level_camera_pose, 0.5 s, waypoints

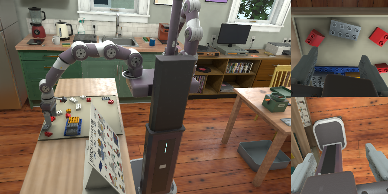R 237 563 1558, 0 100 0, 96 0 28, 94. L -507 785 1027, 0 100 0, -2 0 100, 78. Base. Camera 866, 4 50 87, 100 -8 0
R559641639500600500596500528094 L373696507500600500498500600078 B500500500

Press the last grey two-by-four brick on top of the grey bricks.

L364702507499600500503500600078
